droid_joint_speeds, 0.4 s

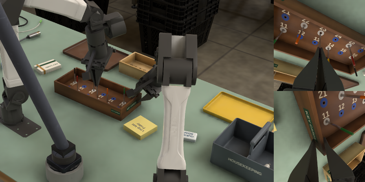R joints 38 31 92 30 68 39, 375 55 38, 11 56 -82, -10 83 55, 18. L joints 26 -2 115 56 99 46, 306 172 79, 23 6 -97, -35 94 -3, 3. Camera -612 -701 875, 66 51 -54, 63 -77 5

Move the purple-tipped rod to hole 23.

[0.00, 0.00, 0.00, 0.00, 0.00, 0.00, 0.78, 0.00, 0.05, 0.00, -0.01, 0.00, 0.01, 1.00]
